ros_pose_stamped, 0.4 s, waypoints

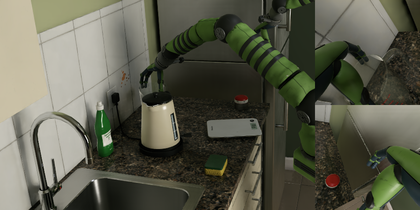R 638 33 273, 0 0 -100, 100 0 0, 118, tips 15 -28 141, 23 110 144, 6 110 144. L 831 502 132, 9 20 -98, -97 -21 -14, 116, tips 16 23 142, 23 -107 144, 6 -107 144. Camera -968 1178 835, 86 -33 -37, -39 -92 -8
right_pose: {position: {x: 0.6384, y: 0.0326, z: 0.2733}, orientation: {x: -0.707, y: -0.707, z: 0.002, w: 0.000}}
right_gripper: {position: 0.1181}
right_thumb: {thumb_x: 0.0151, thumb_y: -0.0277, thumb_z: 0.1408}
right_index: {index_x: 0.0232, index_y: 0.1102, index_z: 0.1438}
right_middle: {middle_x: 0.0062, middle_y: 0.1104, middle_z: 0.1438}
left_pose: {position: {x: 0.8311, y: 0.5017, z: 0.1320}, orientation: {x: -0.779, y: 0.617, z: 0.026, w: 0.108}}
left_gripper: {position: 0.1156}
left_thumb: {thumb_x: 0.0158, thumb_y: 0.0234, thumb_z: 0.1418}
left_index: {index_x: 0.0230, index_y: -0.1072, index_z: 0.1435}
left_middle: {middle_x: 0.0060, middle_y: -0.1071, middle_z: 0.1439}

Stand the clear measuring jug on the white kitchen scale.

right_pose: {position: {x: 0.6383, y: 0.0325, z: 0.2735}, orientation: {x: -0.707, y: -0.707, z: 0.001, w: 0.000}}
left_pose: {position: {x: 0.7960, y: 0.4783, z: 0.1914}, orientation: {x: -0.801, y: 0.589, z: 0.031, w: 0.105}}
left_gripper: {position: 0.1007}
left_thumb: {thumb_x: 0.0146, thumb_y: 0.0198, thumb_z: 0.1428}
left_index: {index_x: 0.0220, index_y: -0.0932, index_z: 0.1455}
left_middle: {middle_x: 0.0060, middle_y: -0.0977, middle_z: 0.1440}
